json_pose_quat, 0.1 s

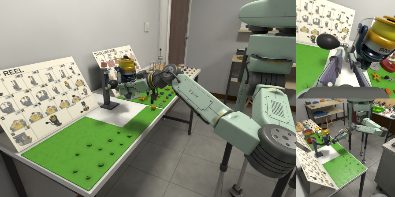R 662 -353 165, 43 -83 -35, -81 -53 25, 18. Base. Camera 938 327 431, -46 -79 -41, -87 50 1
{"arm": {"position": [0.662, -0.353, 0.165], "rotation": [0.358, 0.756, -0.325, 0.441], "gripper": 0.018}, "base": [0.000, 0.000, 0.000]}

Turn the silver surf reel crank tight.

{"arm": {"position": [0.661, -0.336, 0.182], "rotation": [0.353, 0.792, -0.317, 0.384], "gripper": 0.000}}
